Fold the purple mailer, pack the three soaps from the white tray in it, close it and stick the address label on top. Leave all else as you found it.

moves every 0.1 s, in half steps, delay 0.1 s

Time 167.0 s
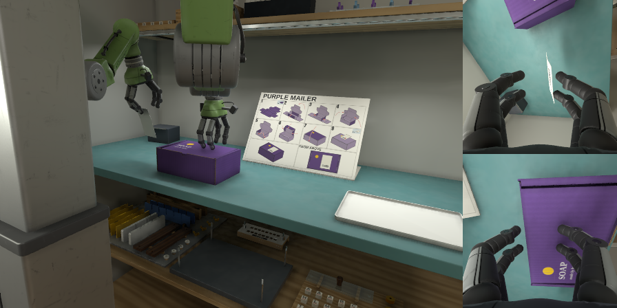C514 R487554497503600505450506414059t518462647i518537646m482537646r482462647e489497418 L424527522516595527425529440049t519533646i518468647m482467647r482532646e407504438

R475498446
R501462461502500504500 Lr500501500
R537424473505498509500i500501500m500501500
R576426472509498516500i500500499
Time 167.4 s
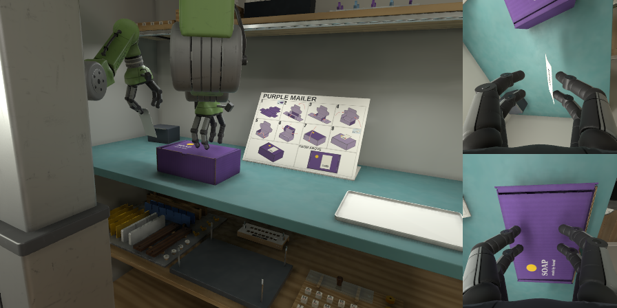C514 R487546487500600507450506414061t518462647i518539647m482539647r482462647e490498407 L424527522516595527426529440049t519533646i518468647m482467647r482532646e407504438

R602448465512500521500m500499500 Lr500501500
R605462454513512523500i500499500
R593472449508524523500m500499499 Lr500501500
R573482446503536521500
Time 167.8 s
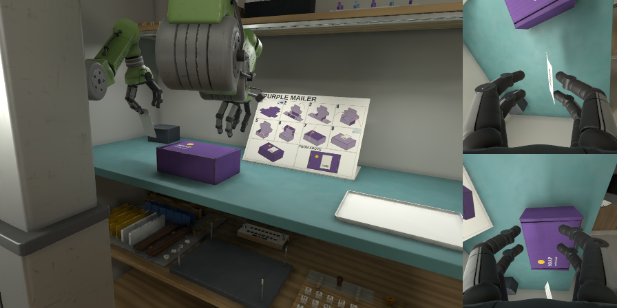C514 R508537479484597517442505419060t518462647i518538647m482538647r482462647e499498396 L425527522516595527425529440049t519533646i518468647m482467647r482532646e407504438

R554490445499544519500e515504457 Lr500501500
R545494445496546518500e510512460
R546496447495548516500e508516466 Lr500501501e501500502
R549496448495548516500e506512465
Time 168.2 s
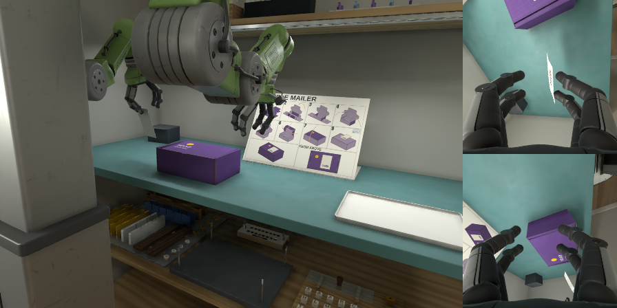C514 R517535469478595522420495440060t518462647i518538647m482538646r482462647e501499389 L424527522516595527426529440049t519533646i518468647m482467647r482533646e407504438

R545496450495544516500e504510470 Le500498500
R527498467497526511500
hold
hold
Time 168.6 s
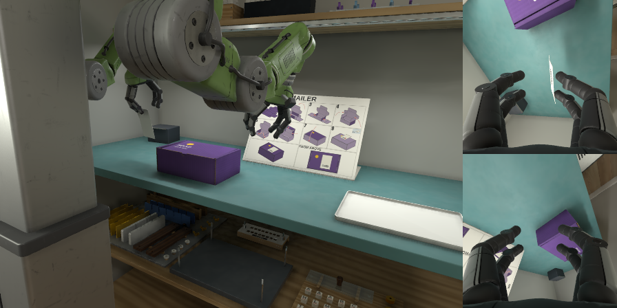C514 R525535461475593526408486463060t518462647i518538647m482538646r482462647e502501383 L424527522516595527425529440049t519533646i518467647m482467647r482534647e407503438

Lr500500499
Lr500499499
hold
hold
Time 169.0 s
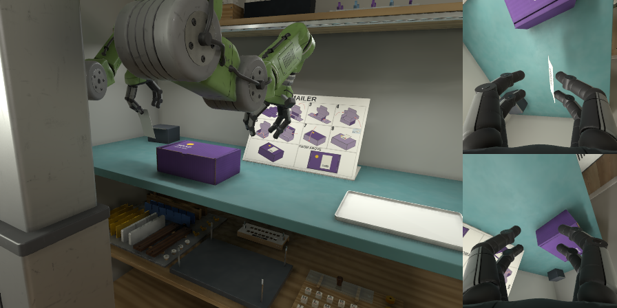C514 R525535461475593526408486462060t518462647i518538647m482538646r482462647e502501383 L424527522516595527425529440049t519533646i518468647m482467647r482533647e407503438

hold
hold
L499498498
hold
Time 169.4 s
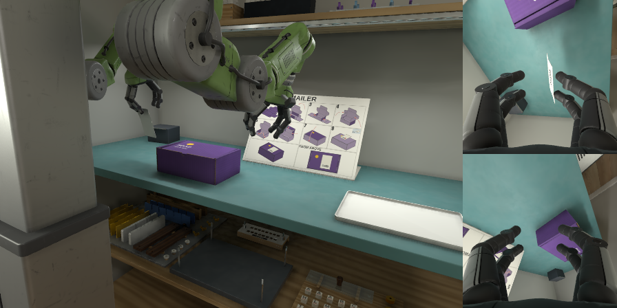C514 R525535461475593526408486462060t518462647i518538647m482538646r482462647e502501383 L424527522516595527425529440049t519533646i518467647m482467647r482533646e407503438

hold
hold
R498498501 L505496497i500501500m500501500
R494500515502492499500 L536488491504498495500t500494500i500506500m500506500
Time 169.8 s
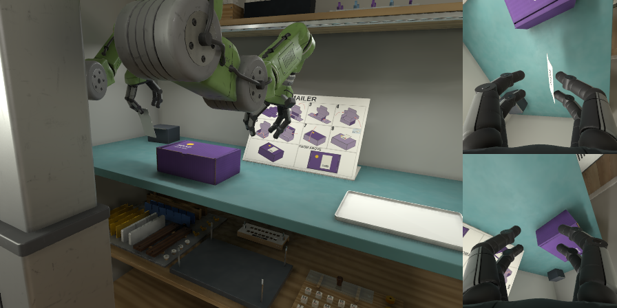C514 R525535461475593526408486462060t518462647i518538647m482538646r482462647e502501383 L424527522516595527425529440049t519533646i518468647m482467647r482533646e407503438

R491504530504482498500 L569482485510496492500t500489500i500512500m500512500
R490506535504478495500 L583484481513496491500t500488500i500512500m500512500
R489504538504478495500 L588488481513494491500t500488500i500512500m500512500
R488504536505478497500 L589494483515494490500t500492497i500514495m500514495r500482496
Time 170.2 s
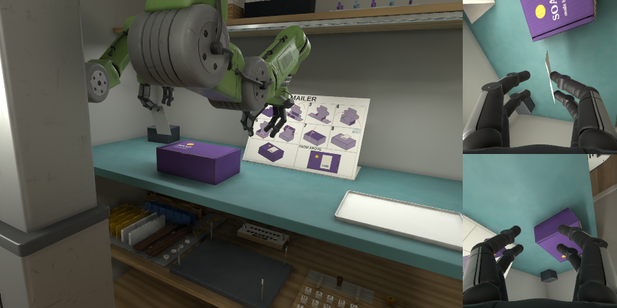C514 R523536468474593524414489451060t518462647i518538647m482538646r482462647e504502388 L439524520520592534429538440028t519522646i518478647m482478647r482533646e410505434

R488504536505480497500 L587498484515496490500t500483491i500527486m500527486r500465488
R486504537504480495500 L584498479515496490500t500477486i500535477m500535477r500456479
R486502537504480495500 L583500468516494487500t500487493i500519489m500519489r500477489
R488504536504480498500 L580500458516494487500t500488496i500514495m500513496r500486496
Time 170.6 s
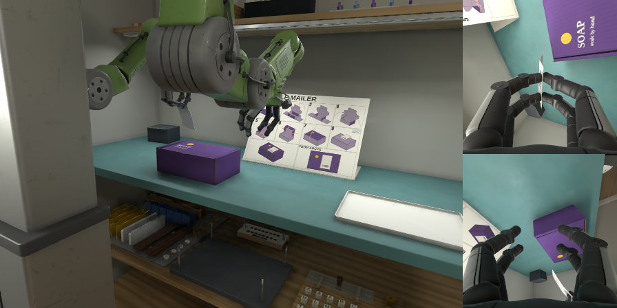C514 R520537478472594522424493436060t518462647i518538647m482538646r482462647e506501397 L461523515525585547436551442000t519509640i518497638m482497638r482508639e413510428

R488504536504478498500 L576500451518494488500t500487496i500515494m500514495r500485495
R489502538504478495500 L569500444520494487500
R486504537504480495500 L563500436519494485500t500489495i500513493m500512494r500487494
R486504537505480497500 L545502425519492485500t500493496i500509495m500508496r500491496
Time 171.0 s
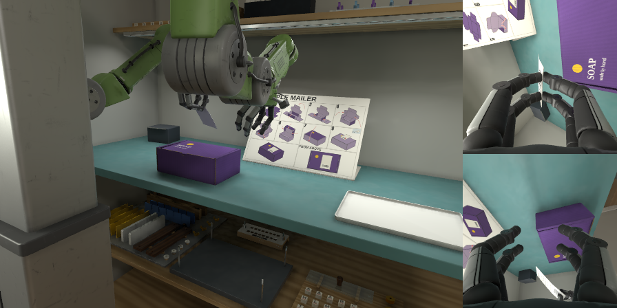C514 R518538485471594519434495425060t518462647i518538647m482538646r482462647e507500403 L475523506529576558443563447000t519508643i518497640m482497640r482509642e412513421

R488504536505480497500 L524510416519492485500t500496498i500504498m500503499r500496498
R486502537504480495500 L502524417519494485500t500499500i500500501m500499502r500500501
R487502535504480495500 L486534425518496488500t500502501i500496502m500495503r500504502
R491502521504488498500 L487524455t500504501i500494503m500493503r500506502
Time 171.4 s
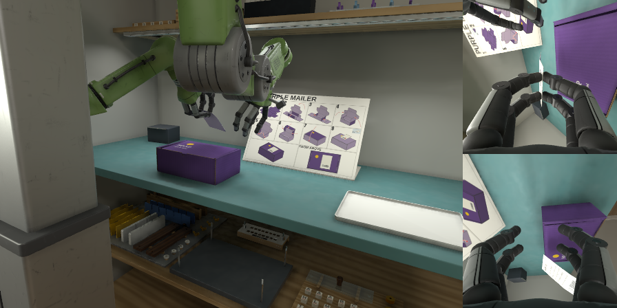C514 R515540494470594517447499415060t518462647i518538647m482538646r482462647e508499411 L480526489533563570453575454000t519509643i518496641m482496641r482510642e401518410

L494508485504498498500t500505502i500493503m500492503r500508503
R502500499502500499500 Lt500505502i500493503m500493502r500507502
L502500499500500500500t500502501i500497501m500497501r500503501
Lt500497499i500503499m500504499r500495498
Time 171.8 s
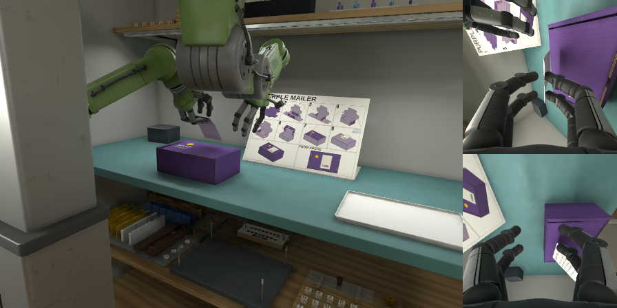C514 R515540496470594517450500413060t518462647i518538647m482538646r482462647e508498414 L479529485534560572455578456010t519514645i518489645m482488645r482517645e393519407

Lt500494498i500507497m500507497r500491497
R498498496 Lt500494497i500508496m500508496r500490496
R498498496 L497500499t500494498i500508497m500507497
R498498496 L497502499t500498500i500502500m500502500r500499500
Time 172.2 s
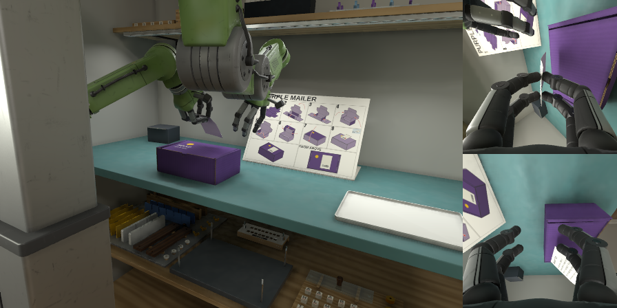C514 R515540496470594517450500413060t518462647i518538647m482538646r482462647e508498414 L479529485534560572455578456000t519509643i518494642m482495642r482509642e393519407

Lt500500501i500498502m500498502r500504502
Lt500501502i500496503m500496503r500505503
hold
Lt500502501m500497502r500503502
